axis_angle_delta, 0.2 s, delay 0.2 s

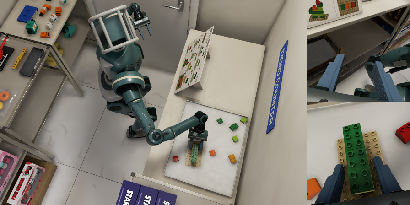R 372 -568 68, -25 -66 -71, -93 36 0, 46. L 220 249 144, 23 -85 -47, -97 -26 0, 46. Base. Camera 130 -947 1741, 3 40 -92, 98 -18 -5

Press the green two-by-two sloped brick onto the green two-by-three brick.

right position: 1.0 0.5 2.9; rotation: 0.04 0.02 1.00 7.5
left position: 0.0 0.0 0.0
base: 0.0 0.0 0.0
